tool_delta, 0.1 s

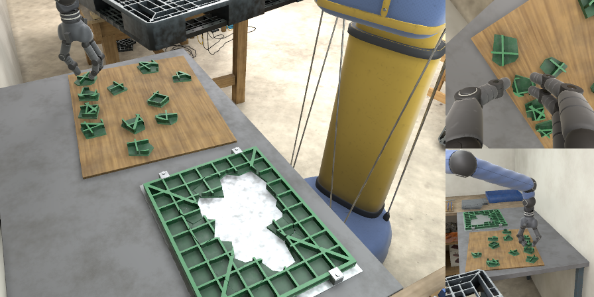R -471 667 1184, 1 100 -1, 98 -1 -19, 36, tips 0 -30 176, 15 29 178, -15 29 178. Base. Camera 754, 0 65 76, 100 0 0

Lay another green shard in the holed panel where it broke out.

R529471502501501503501t500500500i500500500m500500500 B500500500
